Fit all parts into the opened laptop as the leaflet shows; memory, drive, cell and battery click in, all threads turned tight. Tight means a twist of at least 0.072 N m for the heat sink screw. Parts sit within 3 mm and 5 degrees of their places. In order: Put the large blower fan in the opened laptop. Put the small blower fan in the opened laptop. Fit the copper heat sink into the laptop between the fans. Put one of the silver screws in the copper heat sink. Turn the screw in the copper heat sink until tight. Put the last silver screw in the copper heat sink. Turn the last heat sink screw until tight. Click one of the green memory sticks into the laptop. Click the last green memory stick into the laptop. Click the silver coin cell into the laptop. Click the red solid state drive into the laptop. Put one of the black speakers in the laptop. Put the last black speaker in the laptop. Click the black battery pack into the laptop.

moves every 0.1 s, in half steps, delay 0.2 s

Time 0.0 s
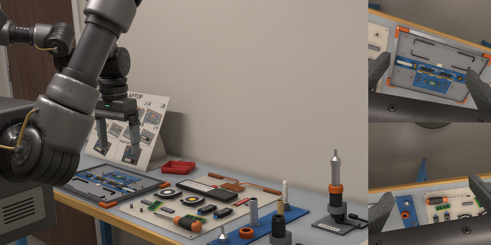C513 R453591585500600500426500568110e472488531 L405598688500600500426500568110e346516671

hold
R500496500 L500496500
R500488500e500488500 L500488500e500488500
R500476500e500476500 L500476500e500476500
R500464500e502462501 L501464498e500464500
R498456499e500456500 L498454499e500456500
R498446499e498450496 L498444499e500450497
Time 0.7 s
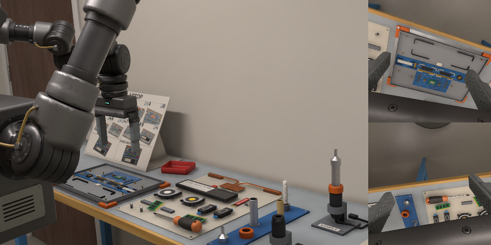C513 R453588585500600500426500568110e472486531 L405596688500600500426500568110e346514671

R501444498e498450493 L500444500e500448497
R501448498e498452496 L501448498e501452498
R500454500e500454500 L500454500e500454500
R500456500e502456501 L500456500e500456500
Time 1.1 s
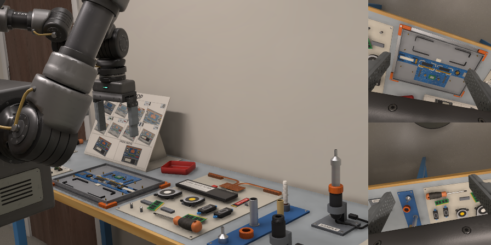C513 R453578585500600500426500568110e471477530 L404585688500600500426500568110e345504671

R500458500e502456501 L500458500e500456500
R500456500e500456500 L500456500e500456500
R498458499e500456503 L500458500e500456500
R500456500e500456500 L500456500e500456500
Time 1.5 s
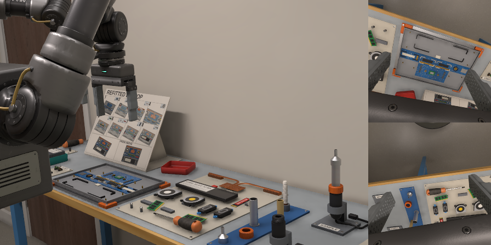C513 R453569585500600500426500568110e471467530 L405576688500600500426500568110e346495671

R500456500e500456500 L500454500e500456500
R500454500e500456500 L500454500e500456500
R500456500e500456500 L500456500e500456500
R500458500e502456501 L498458499e500458500
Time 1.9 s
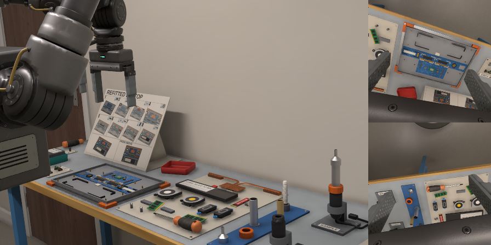C513 R453560585500600500426500568110e471459530 L405567688500600500426500568110e346486670

R500456500e500456500 L498456499e500456500
R500456500e500456500 L500456500e500456500
R500456500e500456500 L500456500e500456500
R498460499e500458503 L500460500e502458501
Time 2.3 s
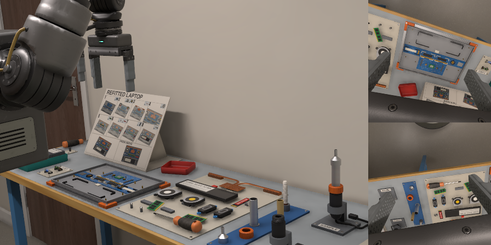C513 R453552585500600500426500568110e471450530 L404559688500600500426500568110e345477671

R498468499e502460507 L500468500e500462503
R500478500e502470507 L500478500e501472506
hold
hold
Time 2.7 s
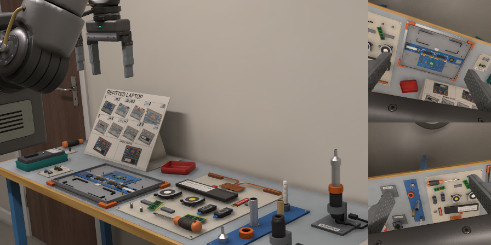C513 R453543585500600500426500568110e472441530 L404551688500600500426500568110e346469671

hold
hold
hold
B501500499
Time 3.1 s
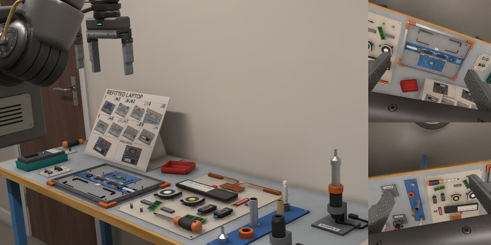C513 R453543585500600500426500568110e472440531 L405550688500600500426500568110e346468671

B507500493
B518500481
R506500502 L506502502 B532499466
R512504504 L514504505 B544498453
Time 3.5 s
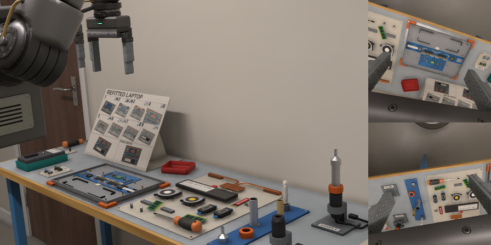C513 R454542585500600500427500568110e472440531 L407549689500600500427500568110e347468672

B553497444
L516504502 B560497439
B562496437
R499498494 B561496436
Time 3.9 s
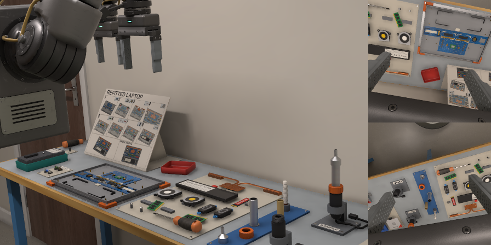C513 R475542586500600500438500578110e483440530 L443550696500600500438500578110e377468686

B557497439
B552497448
R497498498 B543498456
R497498500 B531499468
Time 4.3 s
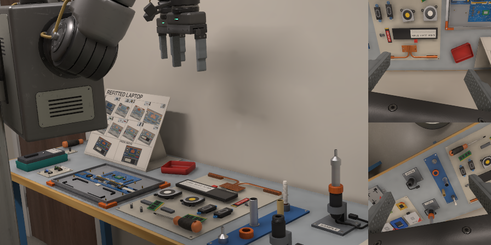C513 R502542583500600500453500588110e499440526 L491550696500600500453500588110e424468699

L492496501 B517499482
hold
R483494499 L483492499
hold
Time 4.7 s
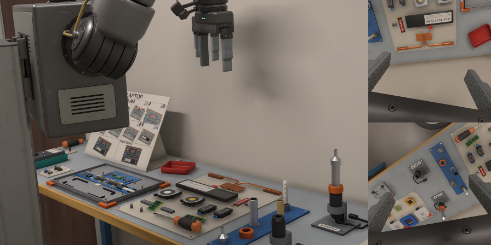C513 R515543580499600500461500592110e507440522 L513550694499600500461500592110e450467702

hold
L507504501
hold
hold
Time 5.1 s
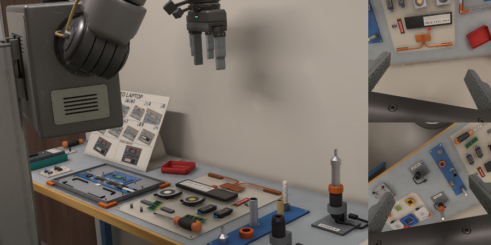C513 R511542580500600500460500592110e507439523 L510549694500600500460500592110e450467702

hold
hold
L487520497500508500470
L482546497500518500500
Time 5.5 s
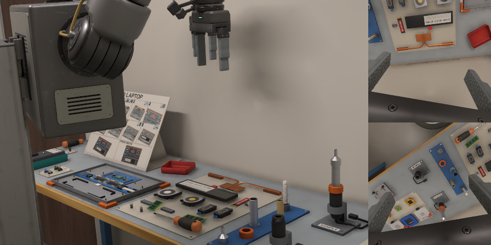C513 R512542580500600500461500592110e507440523 L511550694500600500461500592110e450468702

L475574496500526500500
L468590495500534500500
L459600494500538500500e493564545
L456602491500540500500e494564541
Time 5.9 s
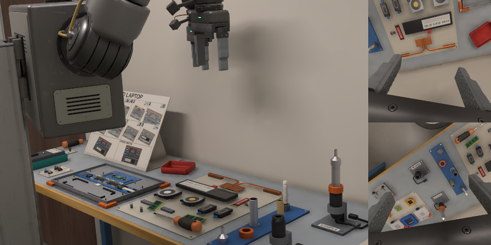C513 R512542580500600500461500592110e507440523 L507560693500600500473500596080e449471706

L456602491500538500500e494574541
L458604493500540500500e495576536
L461604492500540500500e497578533
L461602492498540499500e494582531
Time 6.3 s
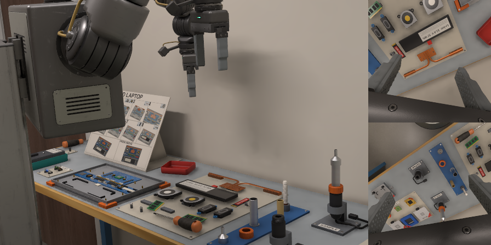C513 R512542580500600500461500592110e507440523 L498580691500600500500500600080e448484714

L458604493500538500500e495582526
L458602493500538500500e492584524
L458602493500538500500e490586520
L461602492500538500500e489580517
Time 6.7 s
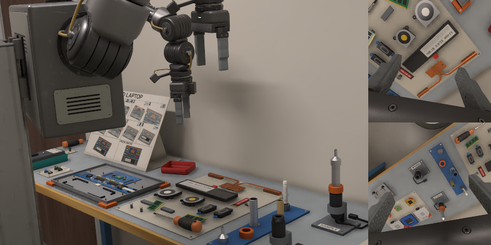C513 R512542580500600500461500592110e507440523 L490601690500600500527500596080e447500720

L459602491500540500500
Re503498500 L461602492500540500500e487582507
L458604493500540500500
L459604494500538497500
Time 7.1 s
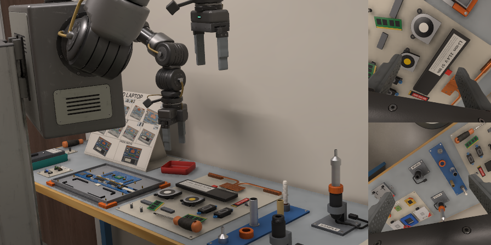C513 R512542580500600500461500592110e507440522 L482622688500600500552500585080e446516723

L466602494501530498500
L475596496500522500500
L488578496500512500500
L496556499
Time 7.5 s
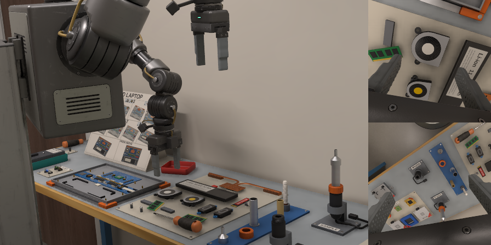C513 R512542580500600500461500592110e507440522 L475642687500600500571500571080e443533723

L501528498
L500510500
hold
hold
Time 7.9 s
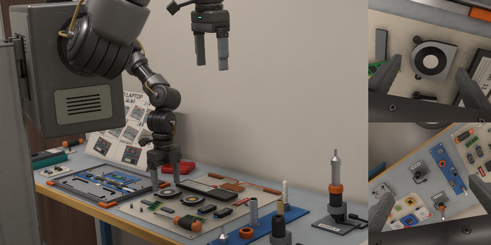C513 R512542580500600500461500592110e507440522 L474652687500600500573500568080e444541721

L500512500
L503524500
L503530500
L503524500
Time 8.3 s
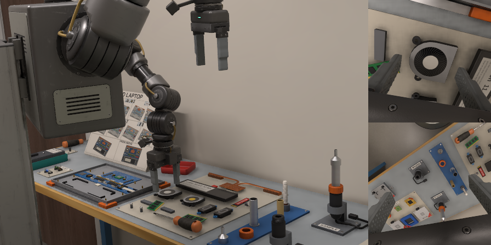C513 R512542580500600500461500592110e507440522 L474654687500600500573500568080e444542721

L502516501
hold
L500500500
hold
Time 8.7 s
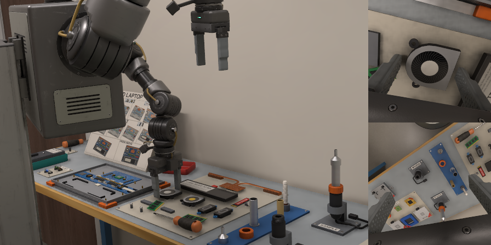C513 R512542580500600500461500592110e507440522 L474658687500600500573500568080e445545720

L500498500500500500484
hold
hold
hold
hold
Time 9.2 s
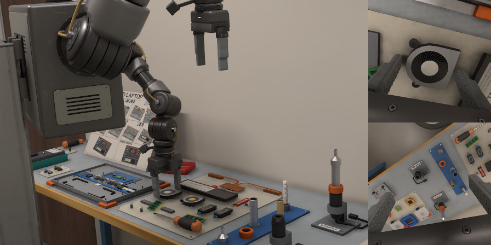C513 R512542580500600500461500592110e507440522 L474658687500600500573500568072e445545720

hold
L500490500500500500496
L500470500
L500456500
L498456499
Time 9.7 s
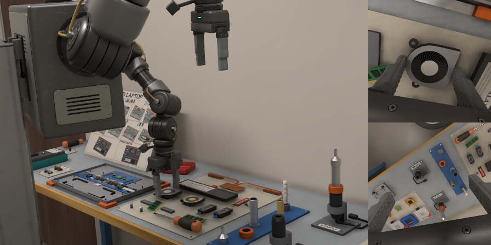C513 R512542580500600500461500592110e507440522 L474657687500600500573500568067e445545720

L500468500
hold
hold
hold
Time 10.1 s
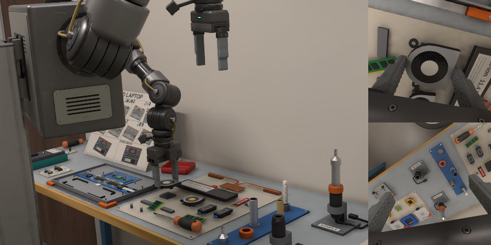C513 R512542580500600500461500592110e507440522 L474649687500600500573500568067e443540722

L482500517
L465500536
L443500560
L432500574e400492531
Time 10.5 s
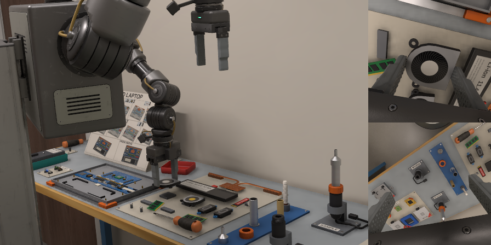C513 R512542580500600500461500592110e507440522 L473649689500600500573500568067e442539723

L425500584
L423500587
L423500587
L424500585
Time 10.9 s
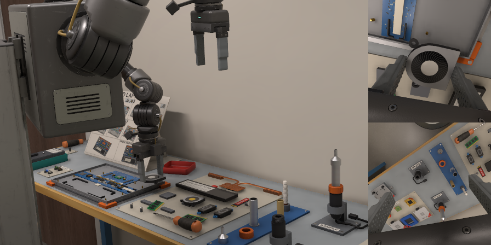C513 R512542580500600500461500592110e507439523 L459649704500600500573500568067e424538728

L424500585
L423500587
L424500585
L424500585
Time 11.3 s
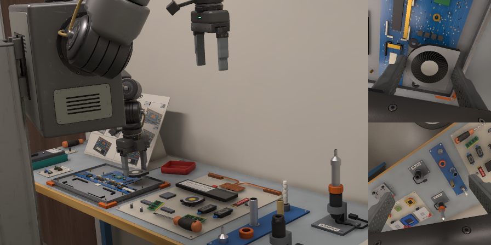C513 R512542580500600500461500592110e507439523 L444650721500600500573500568067e405534730

L423500587
L424500585501500498500
L424500585
L425500584
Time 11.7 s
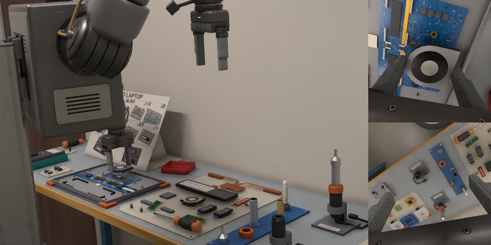C513 R512542580500600500461500592110e507439523 L428650738500600500573500568067e392532730

L425502584
L430508577
L451520556
L473528532
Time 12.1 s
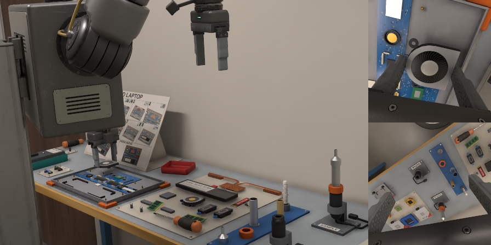C513 R512542580500600500461500592110e507439523 L413650755501600500573500568067e385531728

L491522511
hold
hold
hold
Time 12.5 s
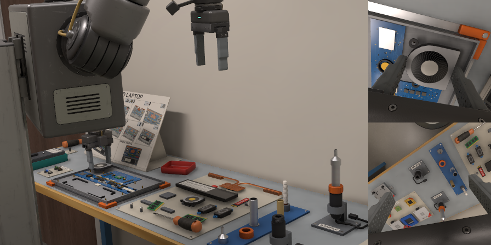C513 R512542580500600500461500592110e507439523 L408655761501600500573500568067e388534728

hold
L500502500
L499504502499498502500
L497506500
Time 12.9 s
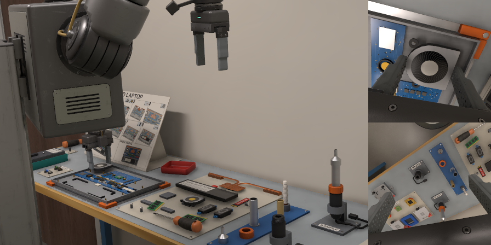C513 R512542580500600500461500592110e507439523 L408655761501600500573499568067e388534728

L498506499
L500506497
L501508498
L500508500
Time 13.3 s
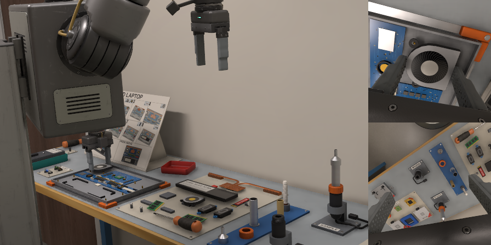C513 R512542580500600500461500592110e507439523 L408656761500600500573500569067e389535729

L500508500
L498508499
L498506499
L500504500
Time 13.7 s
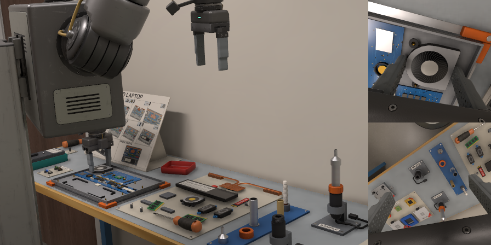C513 R512542580500600500461500592110e507439523 L408658761500600500573500569067e390536729

hold
hold
hold
hold
L500500500500500500510
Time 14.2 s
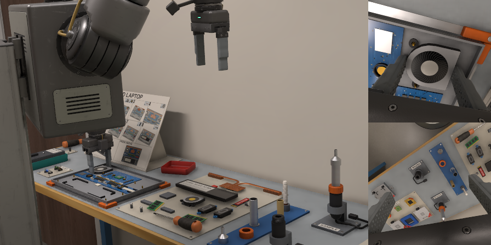C513 R512542580500600500461500592110e507439523 L408658761500600500573500569067e390537729

L500500500500500500507
hold
hold
L498496499
L498486499
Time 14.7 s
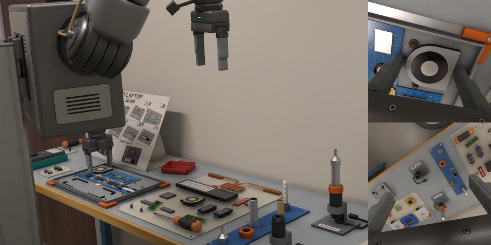C513 R512542580500600500461500592110e507439523 L408658761500600500573500569077e390537729

L502474497
L514464485
L528460471
L550472445500498500500
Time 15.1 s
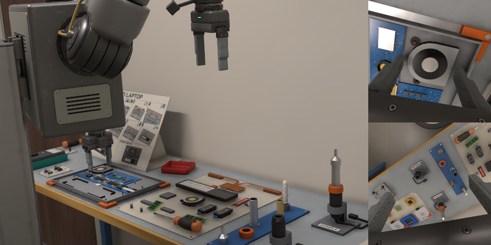C513 R512542580500600500461500592110e507439523 L408655761500600500573500569074e389535728

L569488424500496500496
L580498413
L580500413500498500500
L583500413500498500500
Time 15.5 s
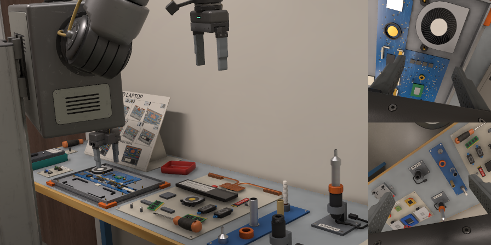C513 R512542580500600500461500592110e507439523 L418650749500600500571500570070e386531728

L582500414500496500500
L581500411e564516506
L579500412499496502500e569514506
L581498411e576514503
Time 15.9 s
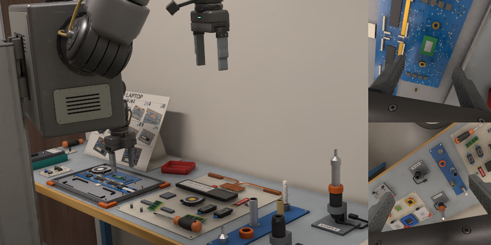C513 R512542580500600500461500592110e507439523 L435650732500600501570499571070e393534729

L581500411498498499500
L581500411498498499500
L581500411500496500500
L580500413
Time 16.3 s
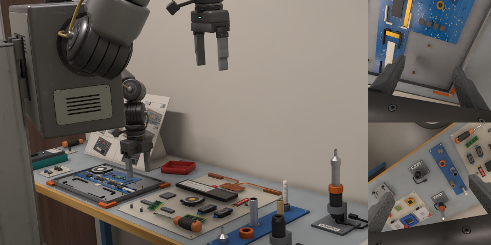C513 R512542580500600500461500592110e507440522 L451650714500600500569500573070e407537730

L581500411500498500500e601522477
L580500413500498500500e603520471
L582498414500496500500e604520464
L581498411e601522457
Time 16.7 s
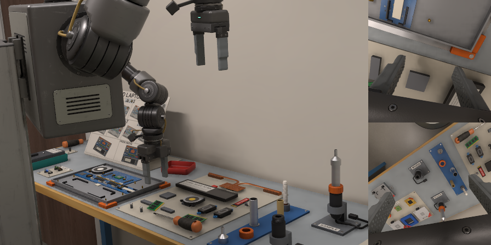C513 R512542580500600500461500592110e507440522 L467650697500600500567500574070e426542727

L581498411498496499500e603518448
L580500413e597520444
L575502419500498500500e588520442
L556508437500498500500e566518450
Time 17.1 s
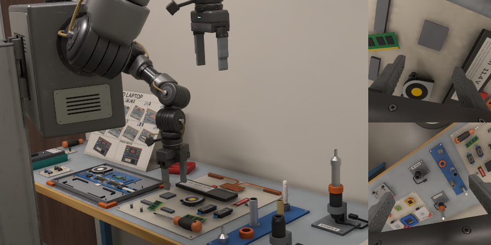C513 R512542580500600500461500592110e507440523 L483650680500600500565500576070e447546719

L540514455
L519512479
hold
hold
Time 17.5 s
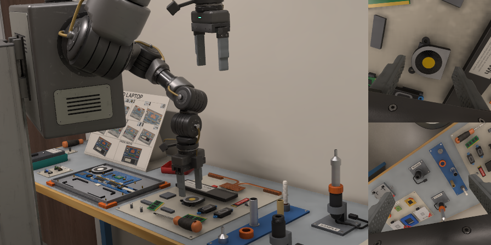C513 R512542580500600500461500592110e507440523 L494652668500600500564500576070e461550709

hold
L500500500
L500508500
L500520500
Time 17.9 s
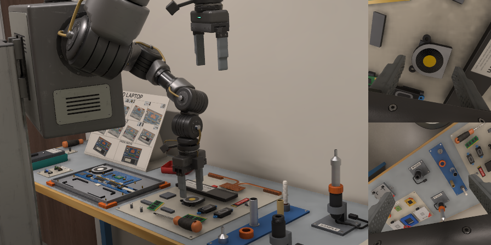C513 R512542580500600500461500592110e507440522 L494652668500600500564500576070e462550708

L500528500
L500528500
L500520503
L500510500
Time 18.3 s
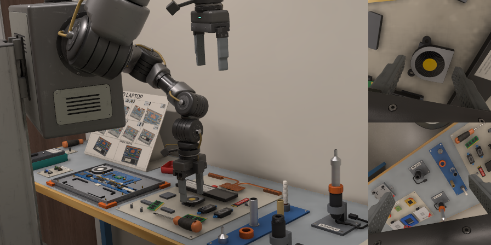C513 R512542580500600500461500592110e507440522 L495656668500600500564500576070e462553707

hold
hold
L500500500500500500484
L500500500
hold
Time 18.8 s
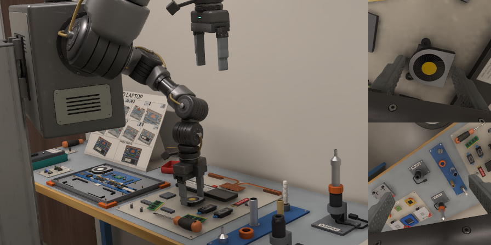C513 R512542580500600500461500592110e507440522 L495658668500600500564500576070e461554706

hold
hold
hold
L500488500500500500496
L500470500
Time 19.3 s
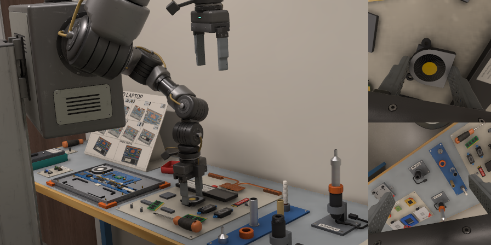C513 R512542580500600500461500592110e507440522 L495658668500600500564500576057e461554706

L500456500
L498456499
L500468500
hold
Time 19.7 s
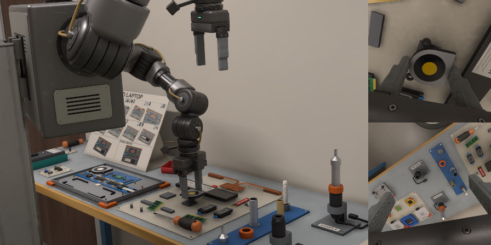C513 R512542580500600500461500592110e507440522 L495652668501600500564500576057e461552708

L500496500
hold
hold
L484500518
L466500537500502500500
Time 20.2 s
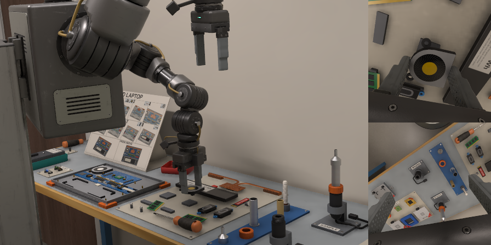C513 R512542580500600500461500592110e507440522 L495650668500600500564500576057e461549709

L445500561500504500500e443482544
L434500575500506500500e425482551
L428500583500506500500e414480552
L423500582500506500500
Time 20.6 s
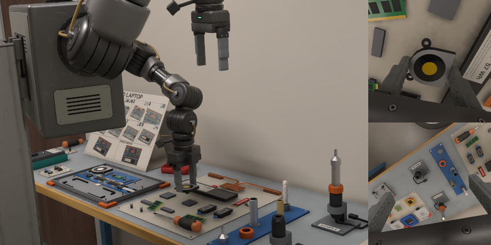C513 R512542580500600500461500592110e507440522 L489650674500600500565500576057e455548714

L425500584500506500500
L425500584500506500500
L424500585500506500500
L425500584500506500500
